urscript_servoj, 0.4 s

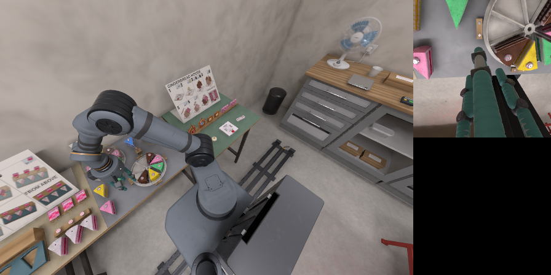R joints 20 -71 37 104 -11 45 -3, 444 239 104, 0 1 -100, 66 -75 -1, 50. Torso joints 794. Base. Camera -8 116 799, 43 -42 -80, -70 -72 0
servoj([0.3492, -1.2378, 0.6504, 1.8141, -0.1952, 0.7812, -0.0482])
rq_move(155)
set_torso([0.794])
set_base([0.000, 0.000, 0.0000])

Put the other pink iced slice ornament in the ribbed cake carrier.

servoj([0.0579, -1.0727, 0.8070, 1.5011, -0.2514, 0.9650, 0.0434])
rq_move(132)
set_base([0.000, 0.000, 0.0001])
